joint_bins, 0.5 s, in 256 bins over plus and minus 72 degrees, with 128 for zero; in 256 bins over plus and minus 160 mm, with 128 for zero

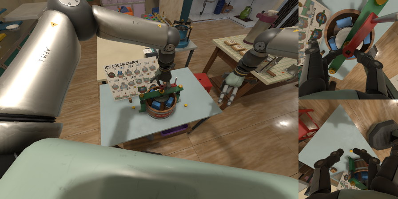R joints 117 46 -131 86 -70 19 -42, 579 -384 249, 0 0 -100, -98 20 0, 23, tips 0 -21 145, 23 102 129, 0 20 147, -23 101 131. L joints 110 6 -114 87 -67 16 -137, 561 -13 254, 8 -2 -100, -62 -78 -3, 24, tips 0 22 144, 23 -84 143, 0 -20 146, -23 -80 144. Torso joints 762. Base. Camera 127 8 736, 55 8 -83, 14 -99 0

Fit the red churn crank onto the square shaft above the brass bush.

128 128 128 128 128 128 128 49 128 128 128 128 128 128 128 128 128 128 128 128 126 128 127 129 129 126 129 19 128 128 128 128 128 128 128 128 128 128 128 128 128 128 128 128
